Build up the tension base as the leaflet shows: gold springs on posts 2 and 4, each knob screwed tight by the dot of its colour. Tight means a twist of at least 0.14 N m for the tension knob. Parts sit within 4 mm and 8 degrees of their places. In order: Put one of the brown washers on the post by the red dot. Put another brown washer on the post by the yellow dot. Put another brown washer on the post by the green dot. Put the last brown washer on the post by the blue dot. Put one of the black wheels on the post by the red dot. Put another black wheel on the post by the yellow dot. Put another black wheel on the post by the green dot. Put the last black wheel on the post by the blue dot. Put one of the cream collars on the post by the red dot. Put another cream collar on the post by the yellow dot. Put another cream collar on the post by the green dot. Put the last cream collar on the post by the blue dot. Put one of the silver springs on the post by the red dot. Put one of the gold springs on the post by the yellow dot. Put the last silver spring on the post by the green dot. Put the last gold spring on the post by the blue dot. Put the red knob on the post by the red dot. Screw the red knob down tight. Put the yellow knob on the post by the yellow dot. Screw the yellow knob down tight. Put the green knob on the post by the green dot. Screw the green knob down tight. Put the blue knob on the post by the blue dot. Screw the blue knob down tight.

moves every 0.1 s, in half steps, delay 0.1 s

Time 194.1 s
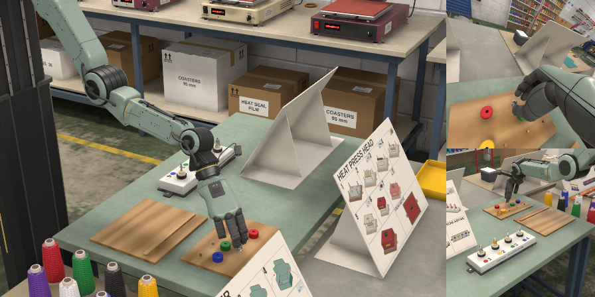C526 R503734603520598506526501403022t519536649i530577650m508577650r487548579e414658681

R510522498
R508526497
R504522500
R499516502
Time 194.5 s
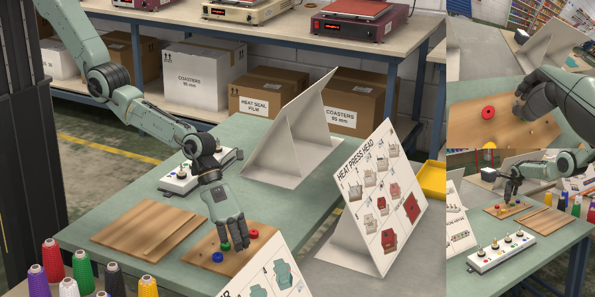C526 R504738603520598506526501403022t519536649i530577650m508577650r487548579e417655679

R500508500
hold
hold
hold
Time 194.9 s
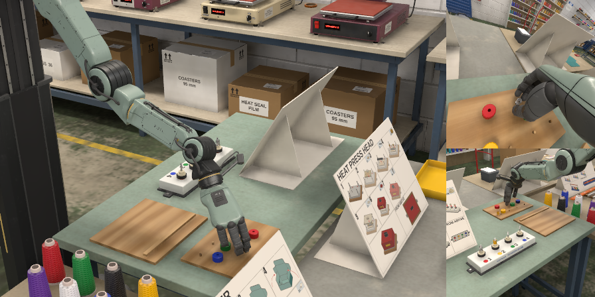C526 R504740603520598506526500403022t519536649i530577650m508576650r487548579e418654678

hold
Rt500504500i500495500m500497501
Rt500506500i500493500m500496501
Ri500493499m500495500
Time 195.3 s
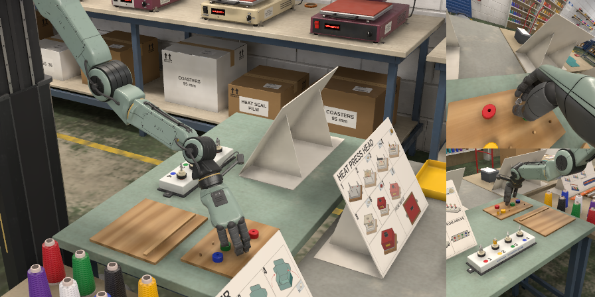C526 R504740603520598506526500403018t519538649i530575651m508576650r487548579e418654678

R499504502t500506499i500493499m500494499
Rt500505500i500494500m500493500
Rt500504500m500494500
Rt500499500i500498500m499499500
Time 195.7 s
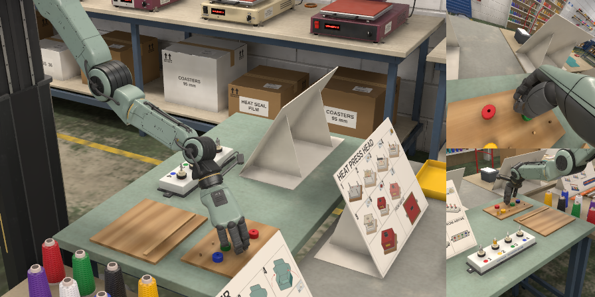C526 R504740603520598505526500403006t519543649i531567650m509570651r487548579e418654678

Rt501504498i500498499m499498498r500500499
Rt501506498m499497498r500500497
Ri499498499m500496499r500500496
Rr500500496
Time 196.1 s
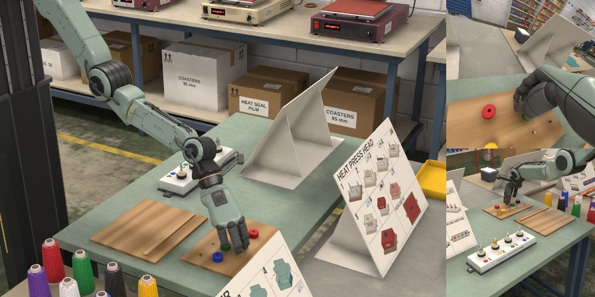C526 R504740603520598506526500403004t519545648i531566650m508570650r487548577e418654678

R499502502i499497499r500500497
R499496502r500501497
R499488502
R499472506
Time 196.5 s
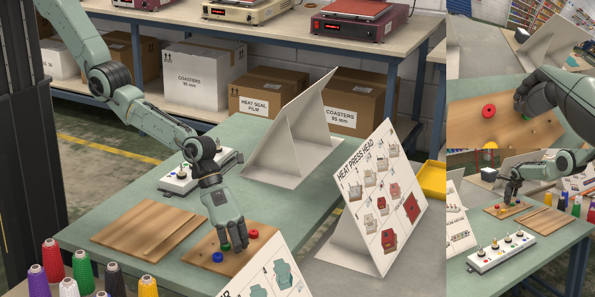C526 R504740603520598506526501403004t520545648i530566650m508569650r487549573e418655678

R495458518t500503499i500498499m500498499r500501499
R488456537
R483462554t500504499
R480468564t500505499m500497499
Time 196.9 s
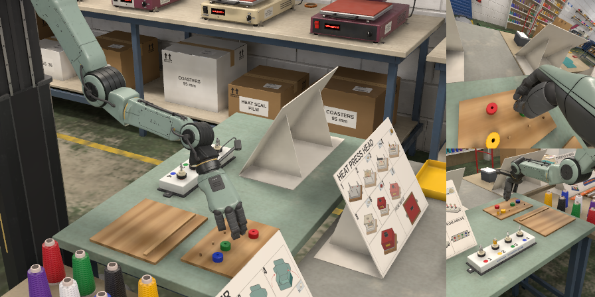C526 R502731609520598506526500403004t519544648i531565650m508569650r487550572e412661684

R476472577
R471474591
R468478601r500500499
R467478602
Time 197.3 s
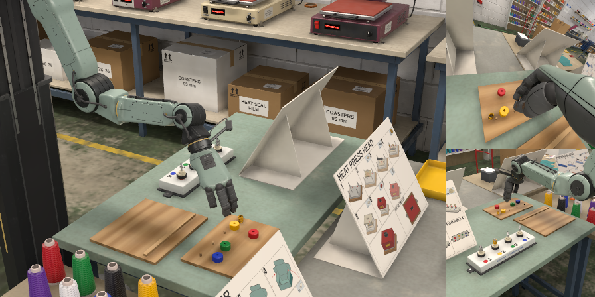C526 R497725627520598505526500403004t519545649i531565650m508569650r487550572e402670697

R466482604
R468486605
R468490605
R468490605
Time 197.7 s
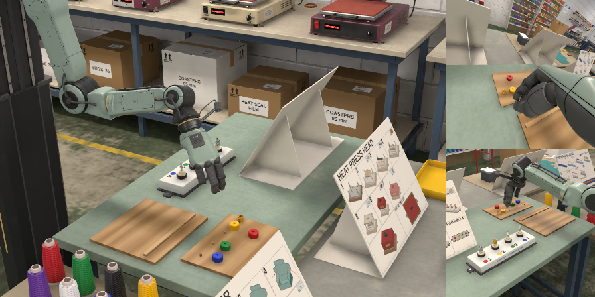C526 R489720650521598505526500403004t519545649i531565650m508569650r487550571e389676709

R468490605
R467492607
R467494607
R467496607
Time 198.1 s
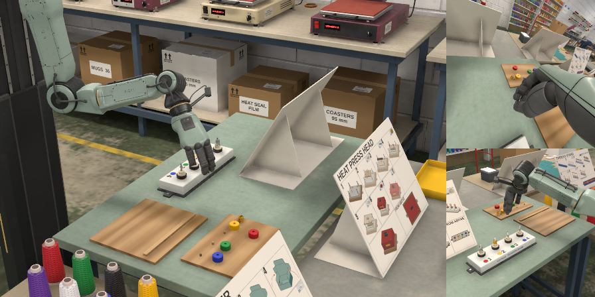C526 R482718673521598505526499403004t519545649i531565650m508569650r487550571e377679717

R467498602
R470500597
R475502584
R479504570
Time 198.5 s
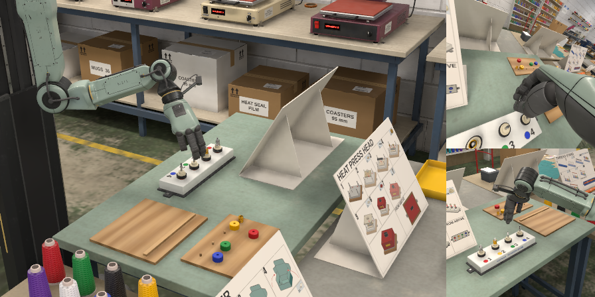C526 R475718695521598505526499403004t519545649i531565650m508569650r487550571e368679720

R484508553
R490510537
R496508521t499504499i499499500m500497498
R499506506t499503499r500500501
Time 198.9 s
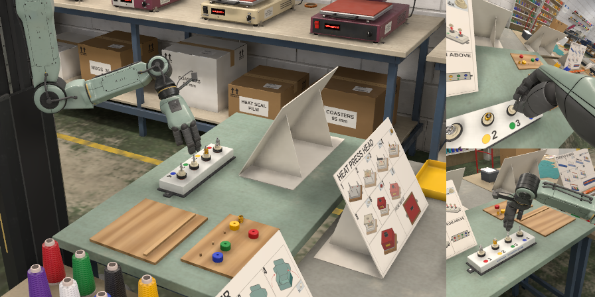C526 R472719706520598505526500403004t519545649i531565650m508569650r487550571e364679720

hold
Rm500498499
Rt500504499r500500501
hold
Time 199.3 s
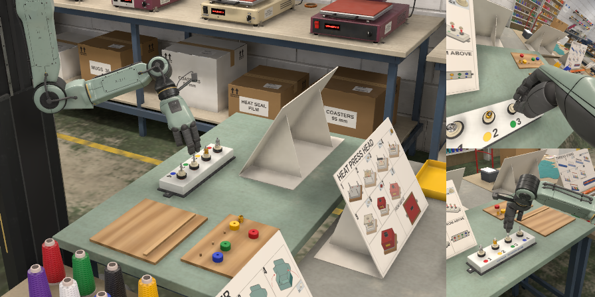C526 R472720706520598506526500403004t519544649i530566650m509569650r487550572e364679720

hold
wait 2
R502504501
R503508499
R501512498
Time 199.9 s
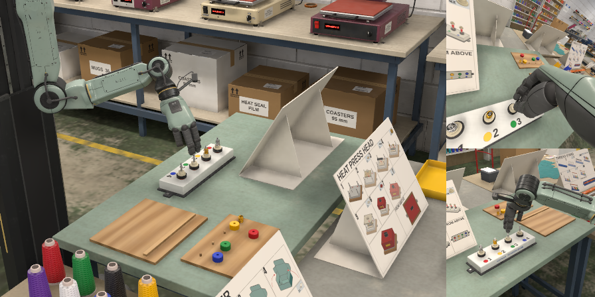C526 R472720706520598506526500403004t519544649i530566650m509570650r487550573e364679720

R500514500
R500510500
hold
hold
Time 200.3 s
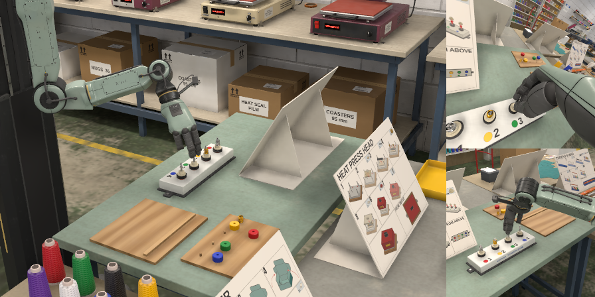C526 R472723706520598506526500403004t519544649i530566650m509570650r487550573e364679720

R500512500
R500524500
R500524500t500503499
R500516500r500499501
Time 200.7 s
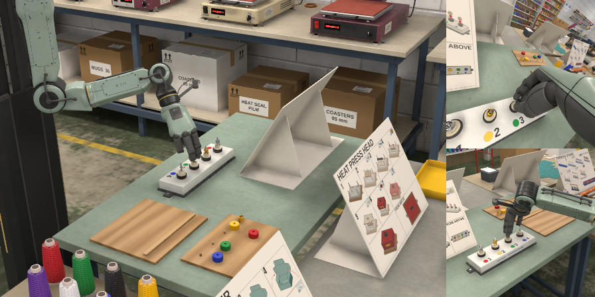C526 R472726706520598506526500403004t519544649i530566650m509570650r487550573e364679720

R500508500r500499502
R500502500t500502499
Ri500499500
Rm500499500r500500501
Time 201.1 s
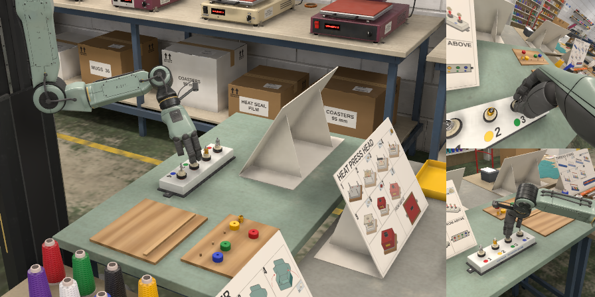C526 R472727706520598506526500403005t519544648i530566650m509569650r487549574e364679720

Rt500502500
Rt500501500i500500499
Rt500499500m500500499r500500499
Ri500501500m500501500
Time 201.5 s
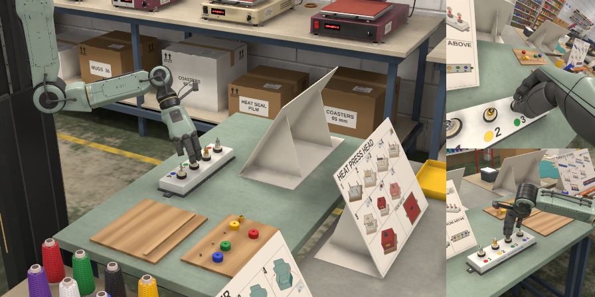C526 R472727706520598506526500403005t519543649i531566650m509570650r487549575e364679720

Rt500499500i500501501
Rt500499500i500502500m500502500
Rt500497500i500503500m500504500
Rt500494500i500509500m500507500r500500502
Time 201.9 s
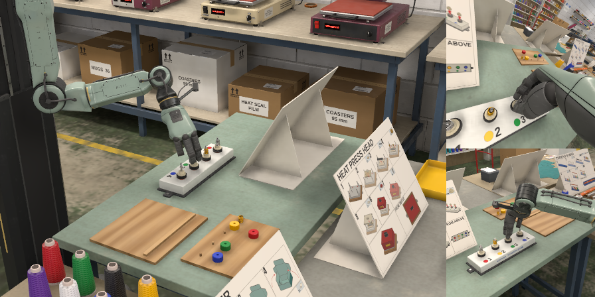C526 R472728706520598506526500403008t519542649i531567650m509571650r487549574e364679720

Rm500505500r500500504
Rt501496500i500506500
Rr500499503
hold
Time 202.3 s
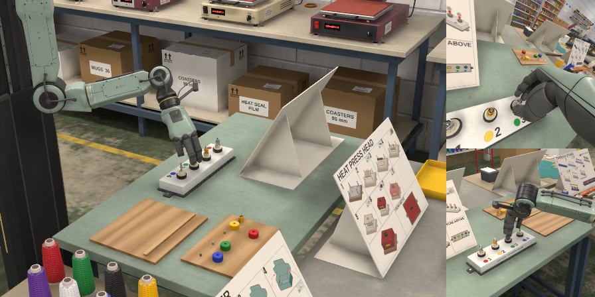C526 R472728706520598506526500403022t519536649i531576650m509577650r487549578e364679720

hold
R500498500r500500501
R500496500
R500490500
R500480500
R501466498
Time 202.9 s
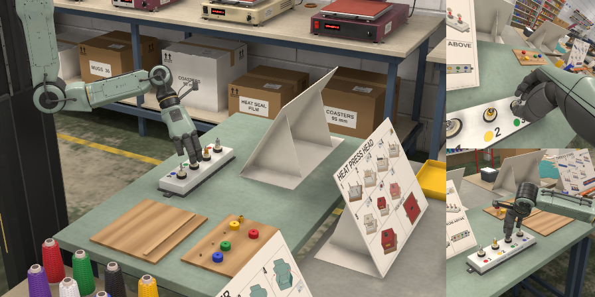C526 R472726706520598506526500403022t519536649i531577650m509577650r487548580e364679720

R505452491500498500500
R514446469498490504500
R526448446497484505500
R536464426497480505500
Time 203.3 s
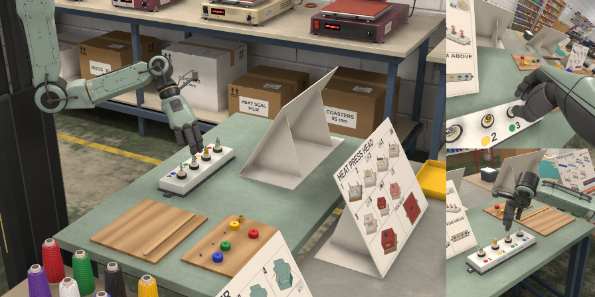C526 R473717703519598506529500404022t519536649i531577650m509577650r487548580e366679720

R542480414496476507500
R544492410496474507500
R544502410495474506500
R543510412495474506500
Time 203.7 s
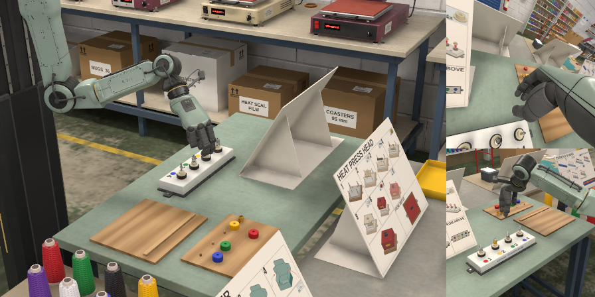C526 R482711685512599507546501411022t519535649i531577650m509577650r487548580e375679718

R543514412495476504500
R543520412494476503500
R543526412494474503500
R542532414494476503500
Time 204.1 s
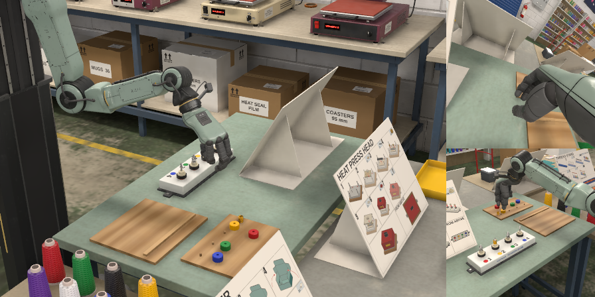C526 R491714666506600506562501422022t519536649i531577650m509577650r487548580e387677712

R541536417494476503500
R537542424494478503500
R533544432494480503500
R526546446495484502500
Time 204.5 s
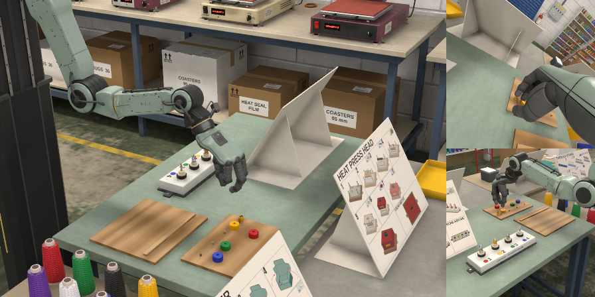C526 R500722647501600503576501435022t519536649i531577650m509577650r487548580e398672702

R519544463496490500500
R511538479496494498500
R506532492
R503520499
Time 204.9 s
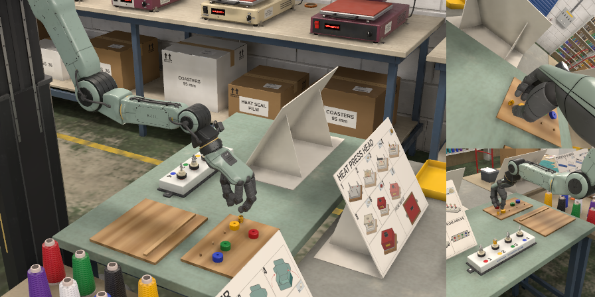C526 R504731637499600501582501442022t519536649i531577650m509577650r487548580e404669696

R499510502
R499504502
hold
hold
